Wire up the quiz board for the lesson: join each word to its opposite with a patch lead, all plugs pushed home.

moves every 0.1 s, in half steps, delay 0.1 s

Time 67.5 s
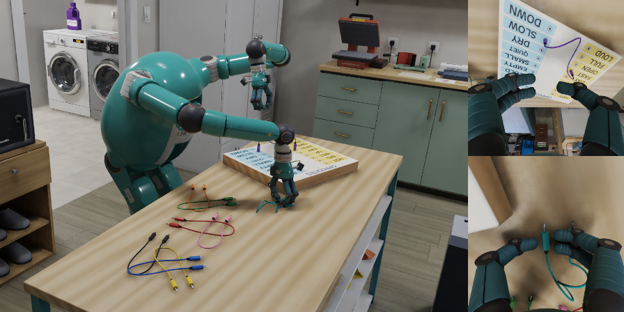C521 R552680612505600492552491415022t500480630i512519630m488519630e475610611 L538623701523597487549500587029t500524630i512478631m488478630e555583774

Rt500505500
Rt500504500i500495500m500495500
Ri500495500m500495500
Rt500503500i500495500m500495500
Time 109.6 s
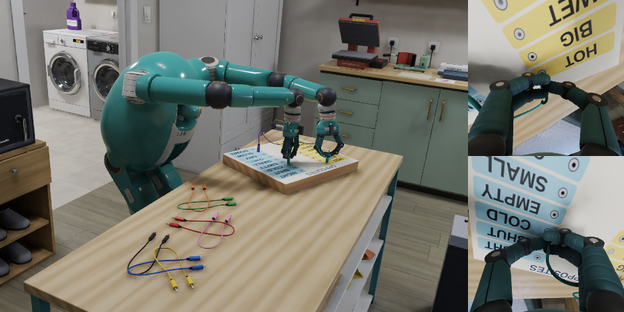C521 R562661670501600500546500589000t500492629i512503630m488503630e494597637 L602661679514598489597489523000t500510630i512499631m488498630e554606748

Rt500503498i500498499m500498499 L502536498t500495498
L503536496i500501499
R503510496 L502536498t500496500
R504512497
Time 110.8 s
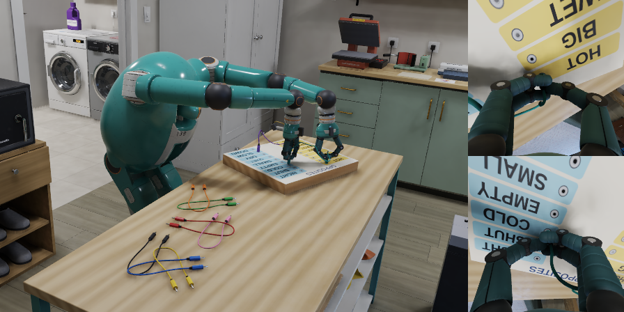C521 R562663670501600500546499589000t500493628i512499627m488500628e494598637 L602663679514598490597488523000t500508627i512500629m488500626e554608748

R498536498i500502503 L500494500t500496499
R498532502 L498494500t500498500i500501500m500498502
Lm500499501
R500530502 Lt500497498i500502499m500500501
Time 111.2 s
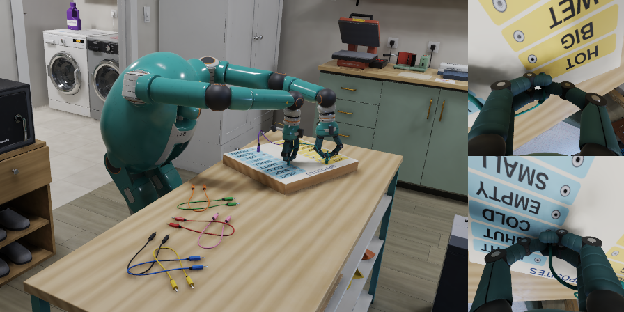C521 R562664670501600500546499589000t500492627i512499626m488499627e494599637 L602661680514599490597488523000t500508629i512500630m488499629e554607748

Lt500496498m500501500
Lt500495497i500503498m500502499
R500528502m500502502
R500516502t500498501i500508504m500507503 L500498498t500500498i500497499m500496500
R500500502t500490503i500517505m500516504 L500496498t500509501i500486501m500486502
R499490504t500484503i500517503m500520503 L500490498498500500500t500515501i500479501m500480502
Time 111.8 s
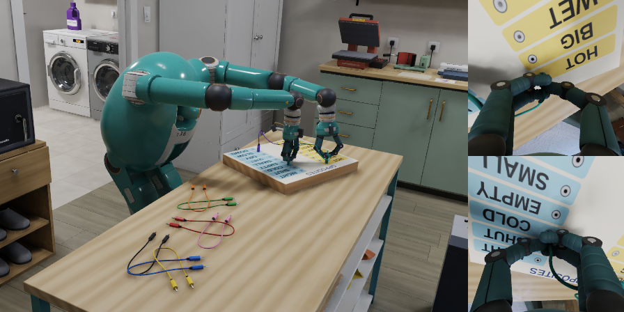C521 R562664670501600500546499589000t500492627i512500627m488500627e494599637 L602661680514599490597489523000t500508628i512499630m488498629e554607749

R499482504i500522504m500519503 L500486500t500515502i500481501m500482502
R500482502t500491501m500517501 L500488500m500486500
R500486500t500497500i500508501m500513500 L500492500m500491500
R500492500m500510500e500488502 Lm500496500
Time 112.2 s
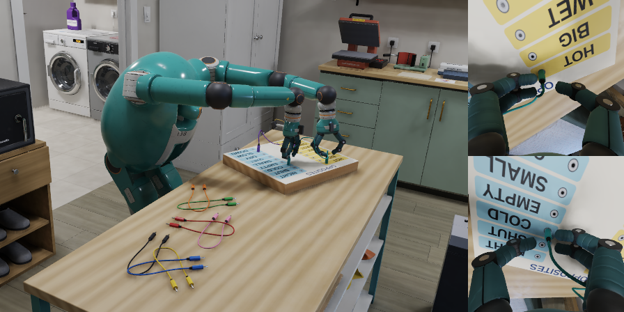C521 R562660670500600500546500589028t500477630i512522631m488522631e494597637 L602659680514598490597489523027t500523630i512479631m488478631e554606749

Rt500500499 Li500499500m500501500
Rm500502500 Lm500502500
Rm500499500
Rm500498500
Rm500497500
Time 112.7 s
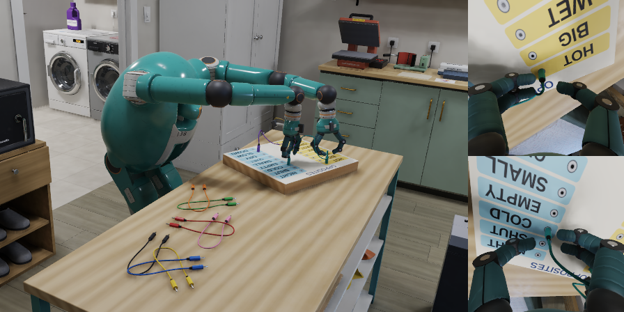C521 R562659670500600500546500589032t500477629i512523631m488528631e494595637 L602658680514598490597489523029t500524630i512478631m488477630e554605749

Rm500496500
Rm500496500
Rm500496500
hold
hold
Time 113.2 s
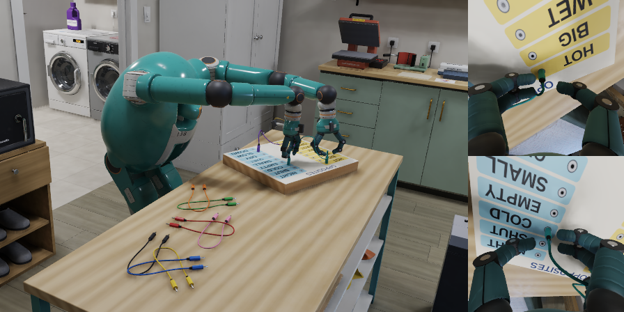C521 R562660670500600500546500589030t500477629i512523631m488525631e494595637 L602658680514598490597489523029t500524630i512478631m488477630e554605749

hold
hold
R491488505500504500500i500499500 L497490508
R478472511500512502500t500502499i500497499m500498499 L493476519
R465450522500522502500t500499500i500499500m500499500 L489456537500494500500
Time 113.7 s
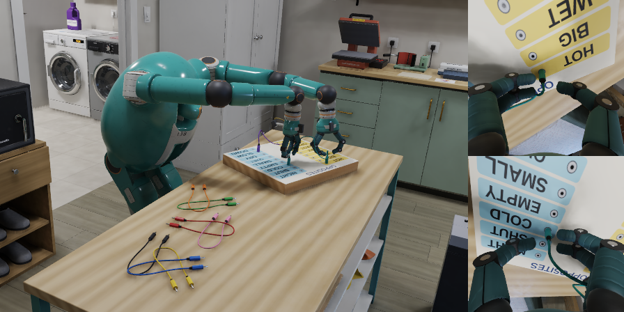C521 R561659671500600500547500588029t500477629i512523631m488522630e494595637 L602658680514598490597489523029t500524630i512478631m488477630e555605750

R454438528500532502500t500502499i500497499m500497499 L481442550498488500500
R445434535499540504500t500502501i500498500m500498501 L474432561496480499500e512464578
R440436539499546506500t500502500m500499500 L469430567496472501500
R440438541499550506500m500499501e486450496 L463432570494466501500
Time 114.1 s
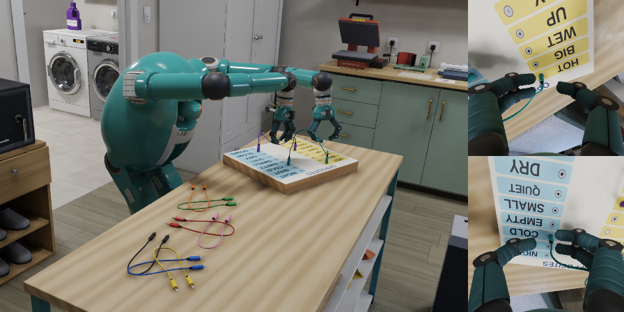C521 R551647676499600499565501576025t500478629i512520630m488520630e491587633 L598646690516598489594488531029t500524630i512478631m488477630e557600764

R440444541499552504500t500501499i500498499m500498499 L456440571494462501500
R436448542497550504500t500499500i500500501m500500501 L452448574494460503500
R431452545497550506500t500500501i500500501m500499500 L447458578492460503500
R429458545497546506500t500500501i500500501 L445468581492460501500
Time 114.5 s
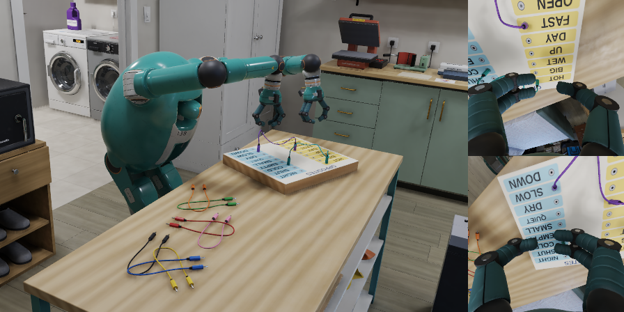C521 R538634685496600499588504547022t500479629i512519630m488519630e488577632 L589632706518598489582491556029t500524630i512478631m488477630e557594782

R430462541497542504500e486462502 L443476583492460501500
R439462532497532504500e485462504 L443480583492462503500e468472593
R454466526499522504500e487466506 L443478583492466503500
R471480518500512502500e493480505 L447478580494472503500
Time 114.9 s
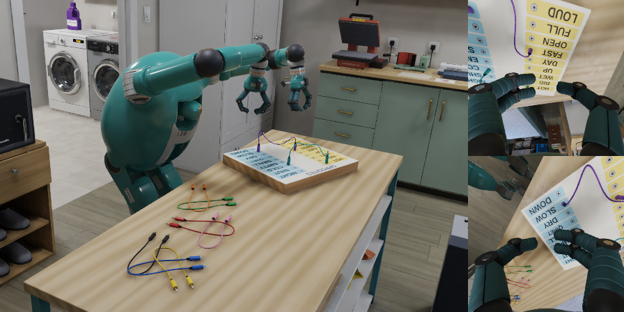C521 R524626693493600499598507520023t500479630i512519631m488519631e485569632 L578627722522597488565495576029t500524630i512478631m488477630e551589802

R485496510 L452482574496480503500
R494502503 L460486561498488502500
L467492548
L478498531
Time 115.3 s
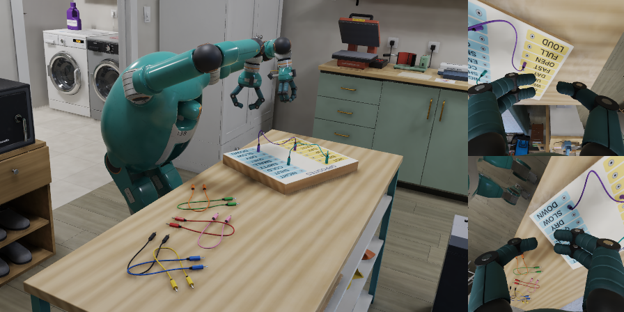C521 R518623696492600498599508513023t500479630i512519631m488519631e484566633 L566622740523596487549500587029t500524630i512478631m488477630e540583819

L487504519500500502500
L495504507
hold
hold
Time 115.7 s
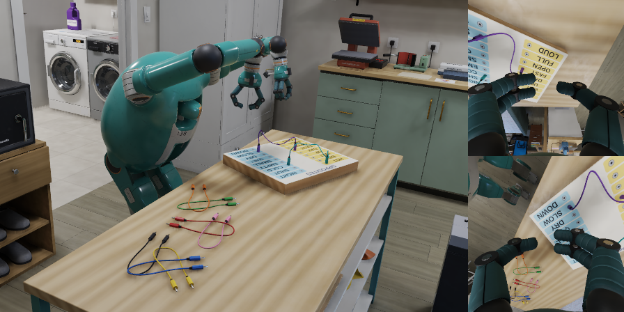C521 R518623696492600499599509513023t500479630i512519631m488519631e484566633 L562623745523597487548500587029t500524630i512478631m488477630e535581824

hold
hold
L502498500
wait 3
B500499500
B500496500
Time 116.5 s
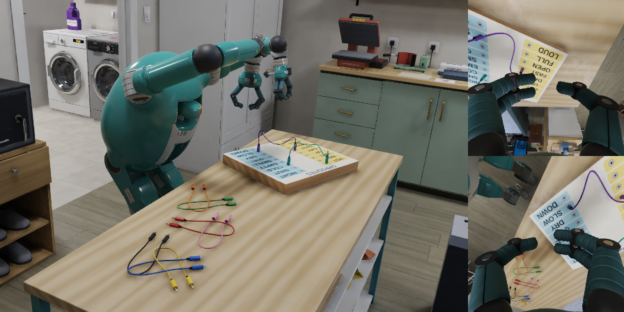C521 R518623696492600499599509513023t500479630i512519631m488519631e484566633 L562622745522597488549500587029t500524630i512478631m488477630e536581824

B500492500
B500488500
B501483500
B501479500
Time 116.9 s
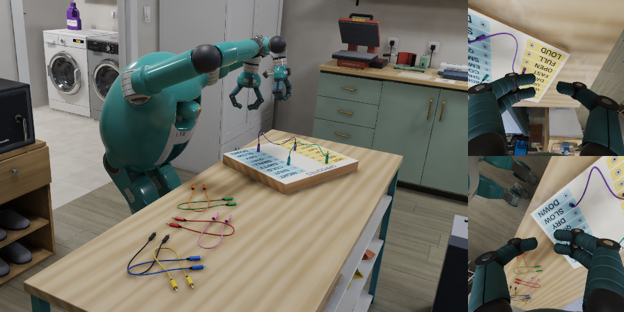C521 R517623694491600498599509513023t500479630i512519631m488519631e482566630 L561622743522597487549500587029t500524630i512478631m488477630e534581821

B501476500
B501473500
B501471500
B501468501
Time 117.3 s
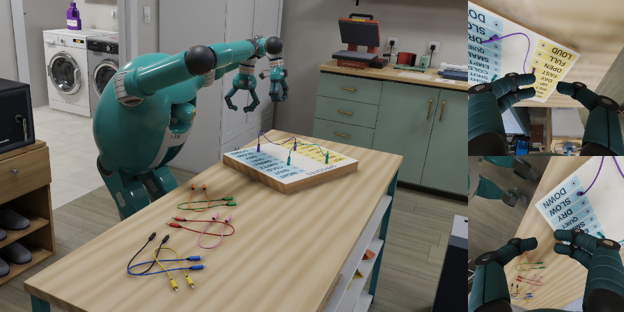C521 R513623686492600499599509513023t500479630i512519631m488519631e478566621 L557622734522597488549500587029t500524630i512478631m488477630e530581812

B501465501
B501464500
B501463500
B502462500
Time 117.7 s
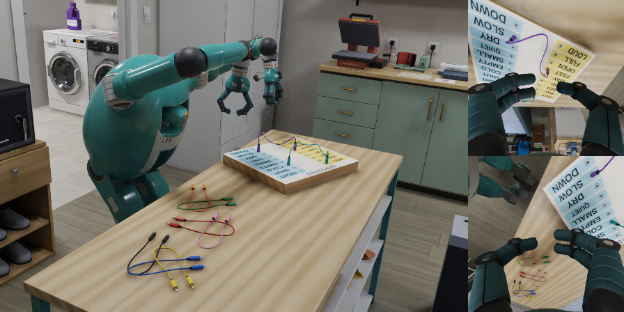C521 R506623671492600499599509513023t500479630i512519631m488519631e471566608 L550622720522597488548500587029t500524630i512478631m488477630e523581799

B502461500
B501463500
B501463501
B501464501
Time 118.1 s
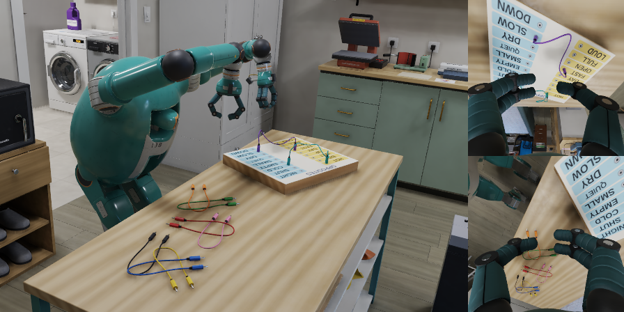C521 R498623656492600499599509513023t500479630i512519631m488519631e464566593 L542622705522597488548500588029t500524630i512478631m488477630e515581784

B501466500
B501468500
B501471500
B501474500
